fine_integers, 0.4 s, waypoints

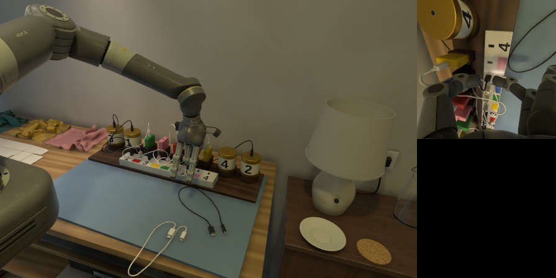R 711 -88 118, 22 2 -98, -98 -1 -22, 22, tips 0 -23 158, 30 123 158, 0 22 160, -30 124 157. Base. Camera -74 -423 627, 84 30 -45, 35 -93 4
71103,-8801,11842,-21147,20819,-2103,2206,0,-2345,15778,3034,12331,15832,0,2191,16027,-3034,12443,15707,0,0,0

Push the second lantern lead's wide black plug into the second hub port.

69847,-8995,16999,-21040,20903,-2009,2252,0,-2355,15790,3034,12518,15699,0,2173,16016,-3034,12508,15656,-4,0,0
